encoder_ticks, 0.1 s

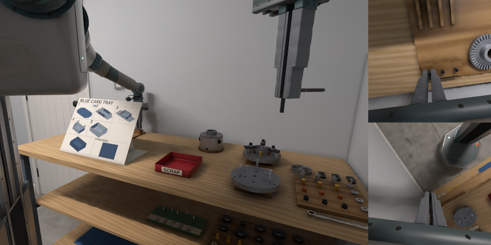R joints 115 71 -105 132 -78 91 -123, 426 -357 371, 0 0 -100, -6 100 0, 4. L joints 12 80 -38 64 92 -62 22, 381 803 50, 0 0 -100, -70 71 0, 9. Torso joints 896. Base. Camera 167 -599 390, 35 91 -21, 93 -36 1
3358,2853,855,3549,1160,3088,644,4,2179,2959,1619,2777,3097,1340,2301,9,896,0,0,2048

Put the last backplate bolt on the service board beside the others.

3358,2853,855,3549,1160,3088,643,0,2180,2958,1619,2775,3097,1339,2301,20,896,0,0,2048
